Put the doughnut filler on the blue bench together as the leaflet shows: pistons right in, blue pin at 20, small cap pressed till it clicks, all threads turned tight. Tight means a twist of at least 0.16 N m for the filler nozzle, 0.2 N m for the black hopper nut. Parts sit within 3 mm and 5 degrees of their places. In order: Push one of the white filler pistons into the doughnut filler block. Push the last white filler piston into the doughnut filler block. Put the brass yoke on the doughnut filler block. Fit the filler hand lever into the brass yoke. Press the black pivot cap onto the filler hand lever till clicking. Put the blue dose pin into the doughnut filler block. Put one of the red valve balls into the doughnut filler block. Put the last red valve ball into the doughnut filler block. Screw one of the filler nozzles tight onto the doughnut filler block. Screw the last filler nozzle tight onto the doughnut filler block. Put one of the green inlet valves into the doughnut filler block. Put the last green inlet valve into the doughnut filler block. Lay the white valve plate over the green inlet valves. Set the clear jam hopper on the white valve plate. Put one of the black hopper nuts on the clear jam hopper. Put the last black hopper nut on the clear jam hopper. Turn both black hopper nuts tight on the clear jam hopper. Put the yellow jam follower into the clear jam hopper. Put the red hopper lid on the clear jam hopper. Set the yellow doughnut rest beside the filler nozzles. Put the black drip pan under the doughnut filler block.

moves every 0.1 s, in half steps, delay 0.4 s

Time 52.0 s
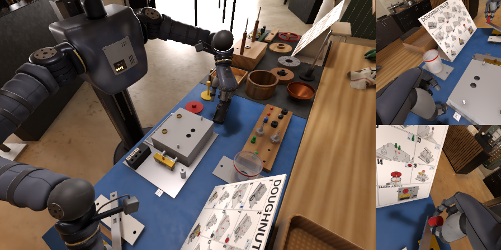C549 R451630255499600502518502402008t515530624i521561624m507546562r489543556l478542551e368579303 L521616380471595488461500592018t515476625i515430626m507457574r490460566l479461559e529602482

R497490538504458501500
R499492524502474500500
hold
hold
hold
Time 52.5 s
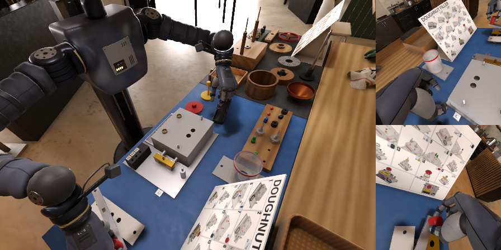C549 R450628267498600503559504420008t518530625i521561624m507546562r489543556l478542551e358577305 L521616380471595488461500592018t515476625i515430626m507457574r490460566l479461559e529602482

R500496518503480503500
R498492534503460503500
R497490540503454503500
R497490540502454502500
R497490540502454502500
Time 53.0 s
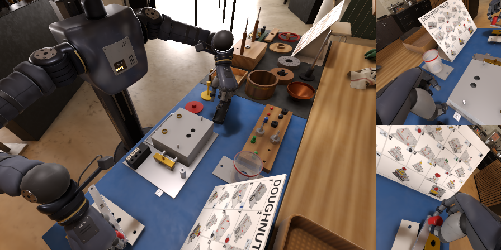C549 R450628269497600503568504427008t519530625i521561624m507546562r489543556l478542551e356577306 L521616380471595488461500592018t515476625i515430626m507457574r490460566l479461559e529602482

R497490540503454503500
R497490540503454503500t505533485e496492499
R497492538502454502500e500492500
R497490538502452502500
R497492540501452504500
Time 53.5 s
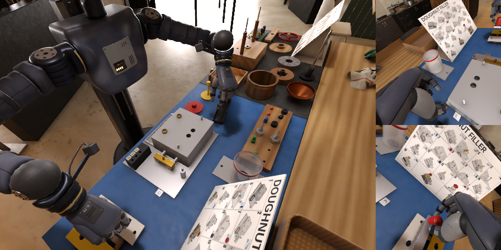C549 R449626280494600502592506461008t519530625i521561624m507546562r489543556l478542551e352576308 L521616380471595488461500592018t515476625i515430626m507457574r490460566l479461559e529602482

R497492538501454504500
R497490538502454502500
R497490538500454502500
R497492540499454504500
R497492540499454504500
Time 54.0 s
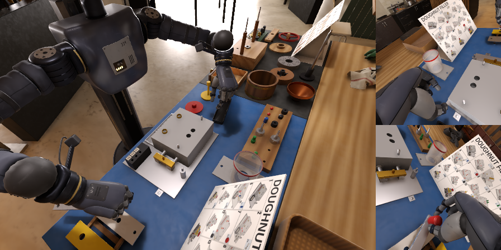C549 R448624291492600500600508505008t521530625i521561624m507546562r489543556l478542551e352575308 L521616380472595488461500592018t515476625i515430626m507457574r490460566l479461559e529602482

R497492538499454504500
R497492538499454504500
R497492540499454504500
R497490540500454502500e523492491
R497490540500454502500e522494493
